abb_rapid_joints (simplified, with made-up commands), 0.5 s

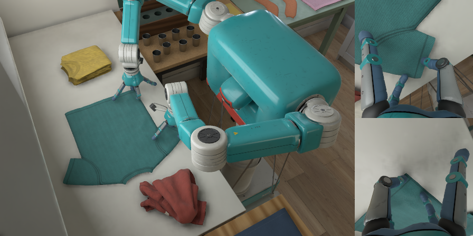R joints 93 80 -109 124 88 -59 -30, 376 -330 796, 0 0 -100, 0 100 0, 42, tips 0 -27 123, 93 0 112, 0 28 123, -93 0 112. L joints 97 10 -88 96 -92 75 16, 313 -77 799, 0 0 -100, 1 -100 0, 42, tips 0 28 124, 92 0 112, 0 -28 123, -97 0 108. Torso joints 356. Base. Camera 644 559 1799, -29 -54 -79, -89 46 1
T_ROB_R: MoveAbsJ [93.2,79.8,-109.1,123.5,88.0,-59.0,-30.1], v10, fine, tool0;
T_ROB_R: g_MoveTo 41.6;
T_ROB_R: Set_thumb [0.0,-27.5,123.5];
T_ROB_R: Set_index [92.6,0.0,111.7];
T_ROB_R: Set_middle [0.0,27.5,123.2];
T_ROB_R: Set_ring [-92.6,0.0,111.7];
T_ROB_L: MoveAbsJ [96.7,9.7,-87.8,96.5,-91.5,74.8,16.3], v10, fine, tool0;
T_ROB_L: g_MoveTo 42.1;
T_ROB_L: Set_thumb [0.0,27.9,123.5];
T_ROB_L: Set_index [92.5,0.0,111.8];
T_ROB_L: Set_middle [0.0,-27.6,122.9];
T_ROB_L: Set_ring [-96.8,0.0,108.0];
Set_torso [356.2];
Set_base [0.0,0.0,0.0];

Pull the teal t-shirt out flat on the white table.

T_ROB_R: MoveAbsJ [92.9,79.5,-109.1,123.3,87.7,-58.8,-30.0], v10, fine, tool0;
T_ROB_R: Set_thumb [0.0,-27.6,123.5];
T_ROB_R: Set_index [95.8,0.0,108.5];
T_ROB_R: Set_middle [0.0,27.9,123.3];
T_ROB_R: Set_ring [-95.9,0.0,108.5];
T_ROB_L: MoveAbsJ [96.4,9.6,-88.1,96.4,-91.8,74.6,16.3], v10, fine, tool0;
T_ROB_L: g_MoveTo 41.9;
T_ROB_L: Set_index [95.3,0.0,109.0];
T_ROB_L: Set_middle [0.0,-27.8,122.4];
T_ROB_L: Set_ring [-96.7,0.0,108.1];
